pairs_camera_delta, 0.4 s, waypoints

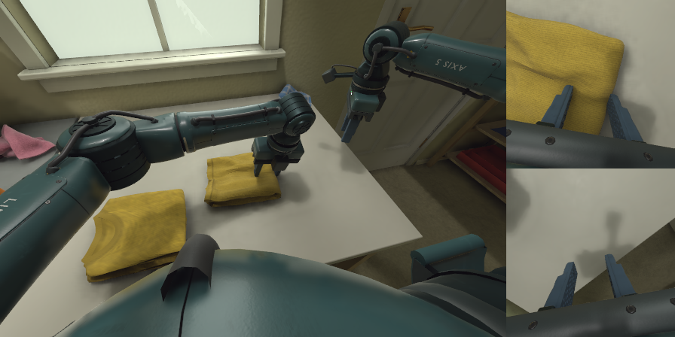R 250 -97 521, 0 67 74, 28 -72 64, 40. L 39 8 534, -18 52 84, 97 -3 23, 48. Base. Head -14 49. Camera 1227, 0 -66 -75

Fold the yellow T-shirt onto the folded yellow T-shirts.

R: position x=+0 y=+0 z=+0 | L: position x=-1 y=+3 z=+5
